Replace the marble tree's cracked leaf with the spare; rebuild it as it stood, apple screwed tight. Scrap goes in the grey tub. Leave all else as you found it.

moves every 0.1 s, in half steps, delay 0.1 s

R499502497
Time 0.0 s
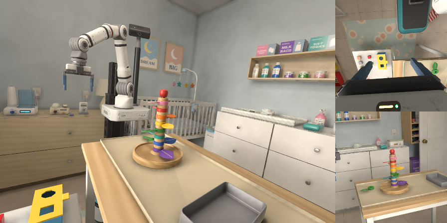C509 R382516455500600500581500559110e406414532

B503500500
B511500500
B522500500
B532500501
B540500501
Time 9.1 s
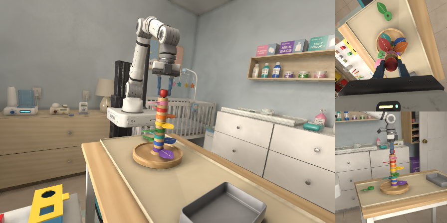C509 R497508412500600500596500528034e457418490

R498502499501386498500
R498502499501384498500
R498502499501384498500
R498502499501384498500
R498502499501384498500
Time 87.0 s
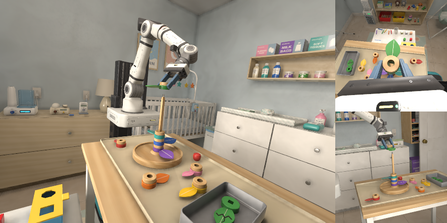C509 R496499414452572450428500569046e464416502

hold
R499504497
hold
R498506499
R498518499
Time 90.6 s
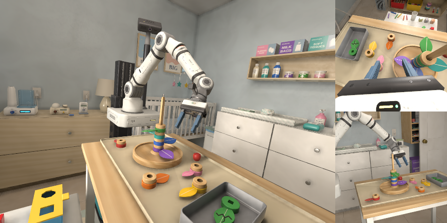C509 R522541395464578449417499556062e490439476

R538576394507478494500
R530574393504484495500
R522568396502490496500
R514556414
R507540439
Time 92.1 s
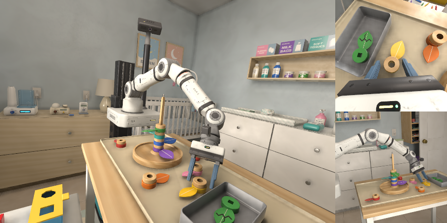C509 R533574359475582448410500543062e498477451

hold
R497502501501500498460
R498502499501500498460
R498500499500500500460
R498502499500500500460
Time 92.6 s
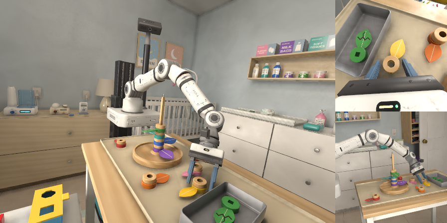C509 R533575359476582448410501543058e498477451

R500502500500500500460
R498502499502500501490
R498502499502500501490
R498502499500500500490
hold
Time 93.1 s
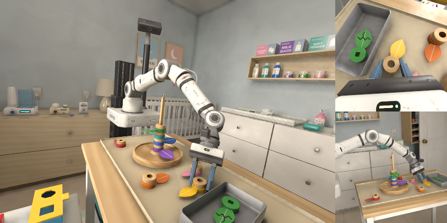C509 R533575359475582449410500543045e498478451

hold
hold
hold
R496478503
R494452513500504500500
R486428535500526500500
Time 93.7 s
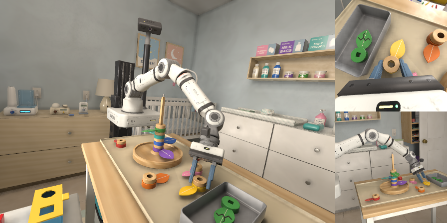C509 R533572360475582448410500543045e498476451

R480424557500550500500
R478434560500568500500
R478448556502576501500
R479460550502580501500
R482466549502582501500
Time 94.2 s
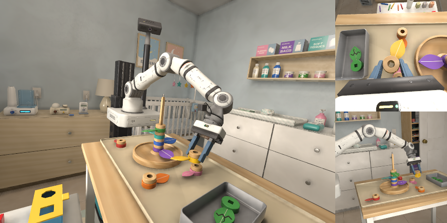C509 R528556373454582467442500581045e499468456

R482468547502582501500
R483468545502582501500
R484466543499582502500
R486466544499582502500
R487464542502582501500
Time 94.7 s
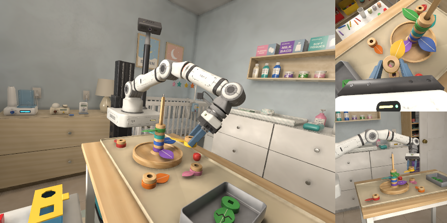C509 R524546385443582505510501600045e500477452

R486466540503582499500
R487464538503582499500
R487462538500582500500
R488462534500582500500
R488462530500582500500
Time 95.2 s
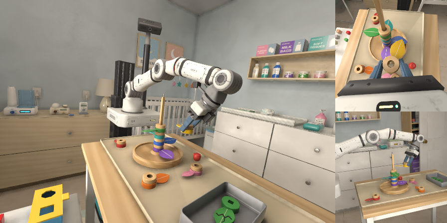C509 R522537395461582542573500568045e493478447

R487462527503580499500
R488460525503580499500
R489460524500580500500
R489460519500582500500
R488460516500582500500
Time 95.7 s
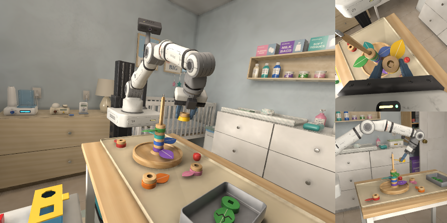C509 R519527403499582557600500502045e480461448

R487460514500580500500
R487460514500580500500
R484460510500580500500
R481458507500580500500
R482460505500578500500
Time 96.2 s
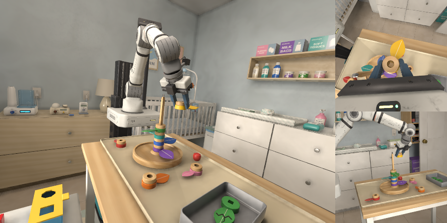C509 R516516406537582544576500435045e465439460

R480460504500578500500
R477460502500580500500
R475458502500580500500
R472458502500580500500
R467456504502580501500
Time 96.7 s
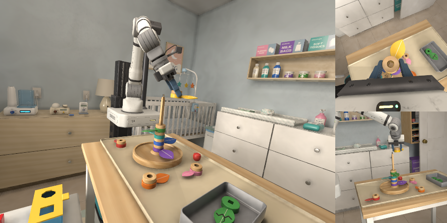C509 R511505407557582508515500401045e453422480

R459452507502576501500
R449458516499564502500
R444474520499548502500
R457506517500528500500
R477534507500512500500
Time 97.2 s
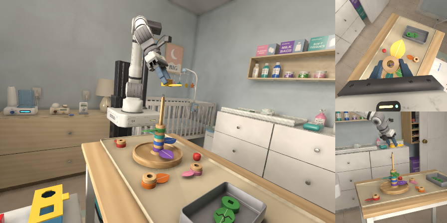C509 R500496411553582476459500409045e446412505

R491534500
hold
hold
hold
hold
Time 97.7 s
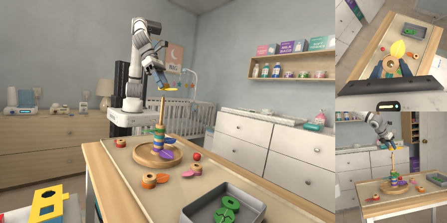C509 R498500412552582475457500410045e445412506

hold
R501518498
R504534497
R502544496
R499542497
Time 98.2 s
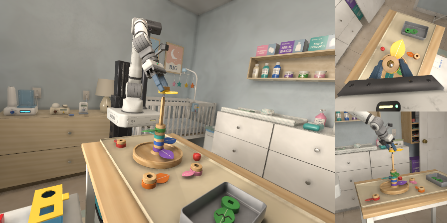C509 R499504411552582475457500410045e445412504

R496546500
R497552501500502500500
R498570499
R498588499
R498596499
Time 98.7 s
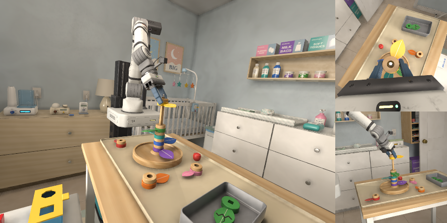C509 R499519411552582475456500410045e447414497

R498590499
R498570499
R498548499
R497524501
R498510499502500501517
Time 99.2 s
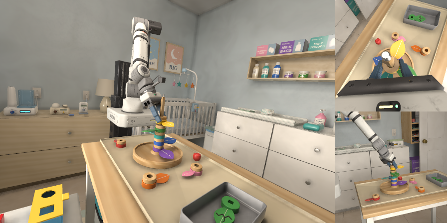C509 R499537411552582475456500410045e451419485

hold
hold
R498502499
hold
hold
hold
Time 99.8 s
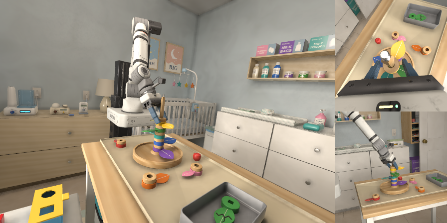C509 R499537411551582475456500410062e451419484

hold
R495476502
R490446502
R484410506498496499500
R480388506498490499500
R480374506501480498500
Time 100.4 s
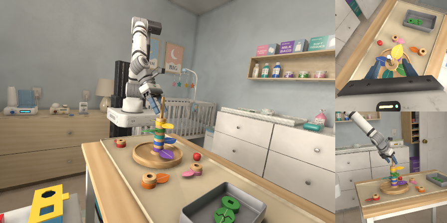C509 R497524413552582476458500409062e448416492

R480374504503472499500
R491392482502466501500
R501420456500464500500
R503470428500462500500
R497516412501462498500
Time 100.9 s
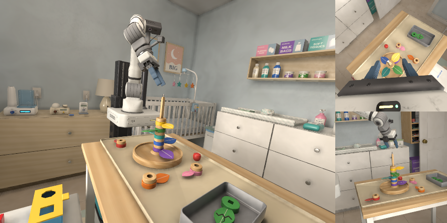C509 R494496408556582490483500401062e444413499

R487564414501458498500
R483596423501456498500
R488614432500456500500
R499618436498456499500
R506620436498454499500
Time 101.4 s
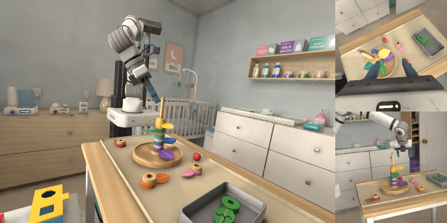C509 R492516388556582513522501402062e447429467

R506618436500456500500
R504618435500458500500
R504618435500464500500
R506618435501474498500
R506612435499486497500
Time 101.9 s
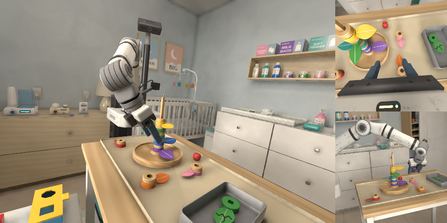C509 R493546372547582533555501417062e452460439

R503590446498494499500
R503564461
R501532478
R501512489
hold
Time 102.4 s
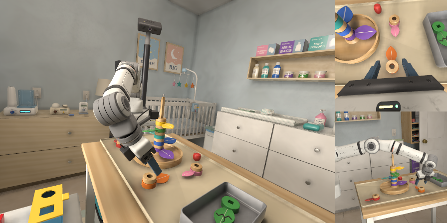C509 R495563362546582535559501420062e454488429

hold
hold
hold
R496518498
R496536498
R496548498
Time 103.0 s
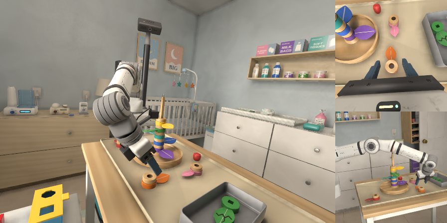C509 R495564362546582534559500419062e454489429

R497548496
R496542498
R498534499
R498518499
hold
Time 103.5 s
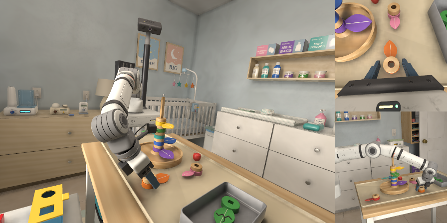C509 R494574362546582534559500419062e454495427

hold
R499502497500500500460
R499502497500500500460
R498502499500500500460
R498502499
R498502499500500500460
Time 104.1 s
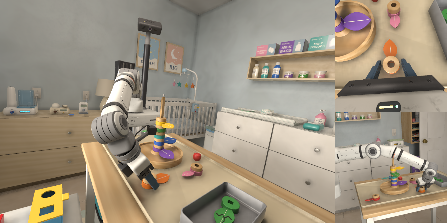C509 R494575362546582534559500419052e454496427

R499502497500500500460
R499502497500500500490
R499502497500500500490
R498502499500500500490
hold
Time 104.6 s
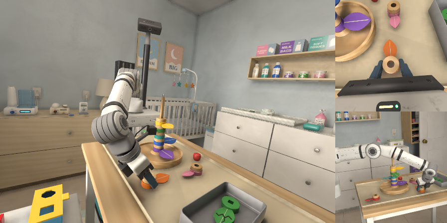C509 R494575362546582534559500419045e454496427

hold
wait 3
R498480499
R499452502
R500416509
R500394520
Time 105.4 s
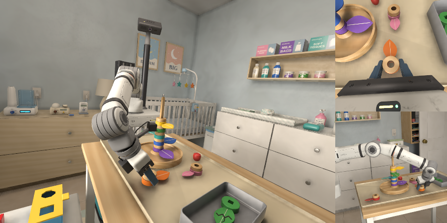C509 R494571362546582534559500419045e453492428

R499380530
R498378537
R498380541
R498382546
R500386553
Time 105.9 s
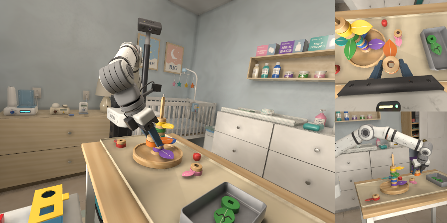C509 R494541370546582534559500419045e453465437

R503388559
R504394568
R505400575
R506408587
R507418594
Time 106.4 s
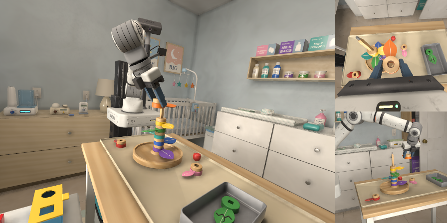C509 R495512387546582534559500419045e452441454

R509434599
R508450596
R505482575
R501510545
R500518518
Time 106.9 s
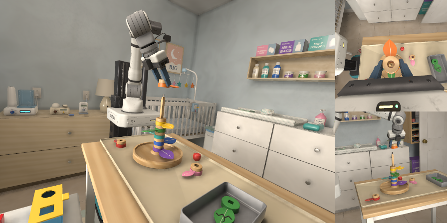C509 R498497411546582533559500419045e450423477

hold
hold
hold
hold
hold
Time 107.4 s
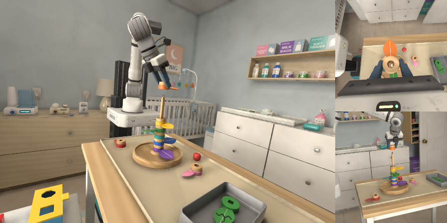C509 R498499413546582534559500419045e450422478

R498516499
R498532499
R500540500
R498540499
R498538499
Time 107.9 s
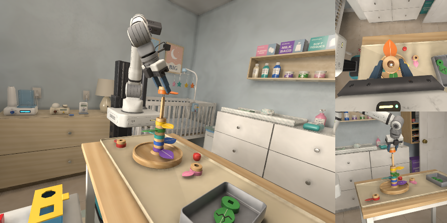C509 R498505413546582534559500419045e451423477

R499542497
R498556499
R498570499
R498578499
R498576499
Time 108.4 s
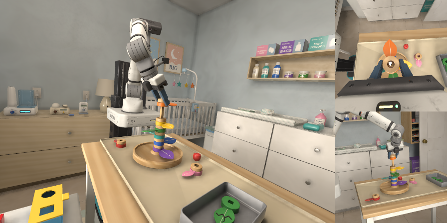C509 R498519413546582534559500419045e452426472

R498560499
R498540499
R498520499
R497508501500500500517
hold
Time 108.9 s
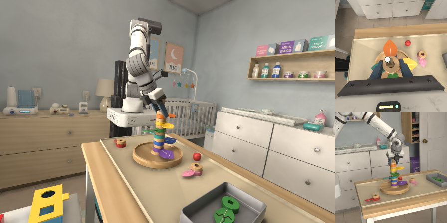C509 R498530413546582534559500419045e453430467

hold
hold
hold
hold
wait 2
R483480490
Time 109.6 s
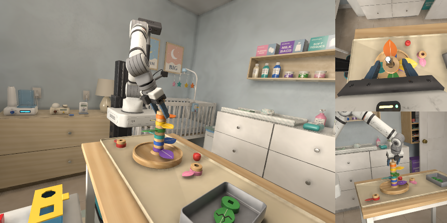C509 R498530413546582534559500419062e453430467

R465458481500496500500
R432448479496484498500
R408458484493468501500
R400496497486446502500
R405538510483428503500
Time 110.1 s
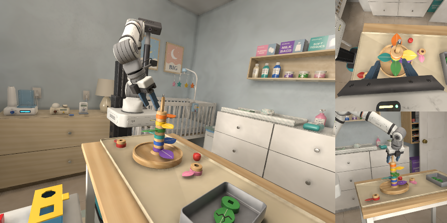C509 R483520410540583538571497430062e448428468

R416568520481418502500
R424578522480416504500
R438586524479416503500
R451590525479416503500
R456590532480416504500
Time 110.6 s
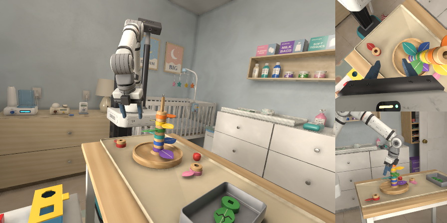C509 R464538415510591540600492495062e447430465

R457584540480416504500
R452584550481422502500
R449586558483434503500
R455574554488460501500
R467556542
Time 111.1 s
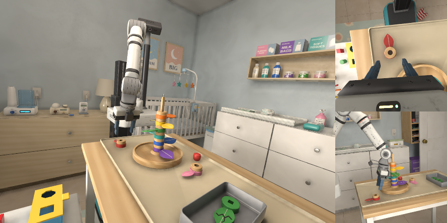C509 R452560427485596522581499558062e450429467

R481532522
hold
R497502501
hold
R498506499
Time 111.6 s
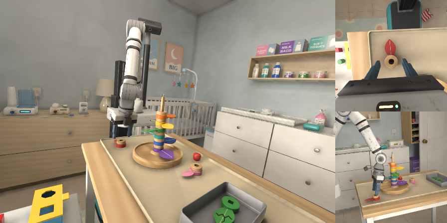C509 R449566432485597521580500560062e449430466

R501528498
R501550498
R498558499500498500500
R498550499
R497530501500500500500
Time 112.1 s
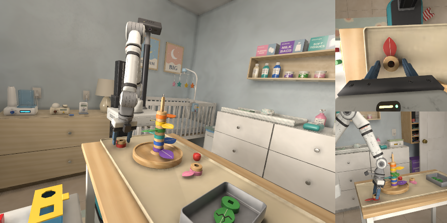C509 R449575432485597521580500561062e450435460

hold
R498502499
R498502499500500500460
R498502499500500500460
R498502499500500500460
R498502499500500500460
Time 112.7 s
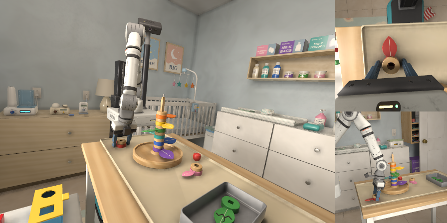C509 R449577432484597521580500560056e451437458

R500502500501500498460
R500502500501500498490
R498502499500500500490
R498502499500500500490
hold
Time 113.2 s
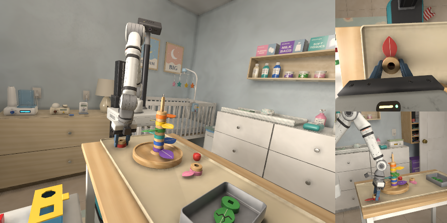C509 R449577432484597521580500560045e451437458

hold
hold
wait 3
R499478497
R502450496
R514416493
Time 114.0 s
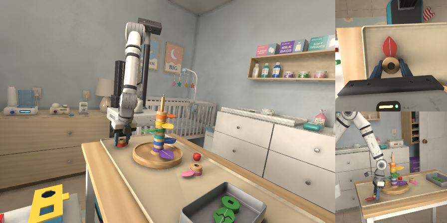C509 R449574431485597521580500560045e451436459

R527394489
R540384481
R547384480
R552384478
R555386477
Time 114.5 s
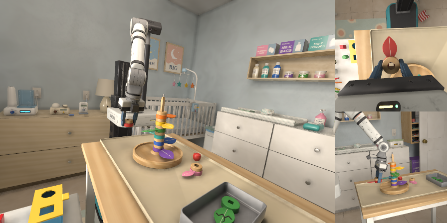C509 R458546428485597520580500560045e451424476

R558388476
R561390473502502501500
R564392472
R567394470
R573400468
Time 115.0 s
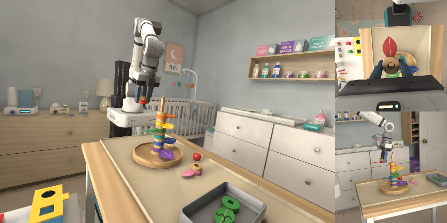C509 R474516422484597521580500560045e453419486

R579410464
R581430463
R573456466
R551496475
R526528486
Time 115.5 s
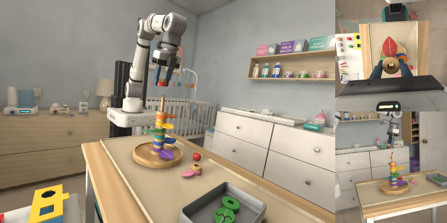C509 R494497414484596521580500560045e461422483

R508528493
R501514498
hold
hold
R499516497
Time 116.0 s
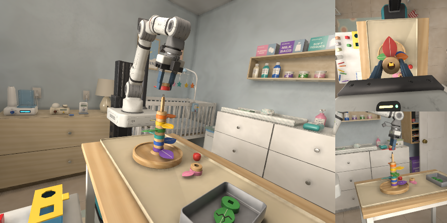C509 R496502413485596521580500560045e463424480

R496530498
R496538498
R498540499
R498540499
R498544499
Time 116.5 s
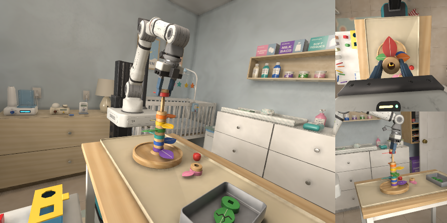C509 R496509413484596521580500560045e464425479

R498554499
R498566499
R498558499
R498542499
R498520499
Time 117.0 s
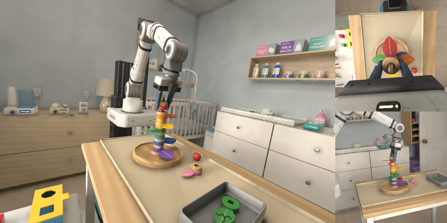C509 R496523413484596521580500560045e466428475

R498508499498502499517
hold
R498500499500500500500
R498502499
hold
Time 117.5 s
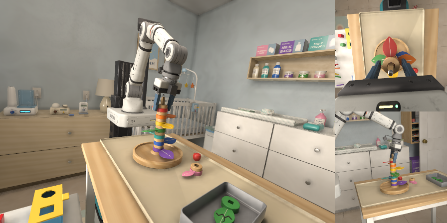C509 R496524413485597521581500559062e466428474

hold
hold
hold
R507482486
R521464470498498499500
R552468449494482495500
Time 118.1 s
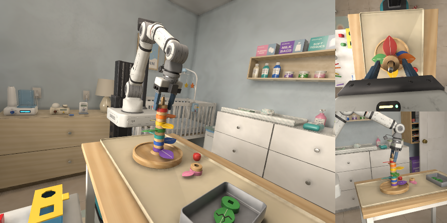C509 R497522411485597521580500559062e466428474

R578490437488464492500
R583516440486444491500
R573538448487428494500
R561554456490418498500
R553568457493416501500
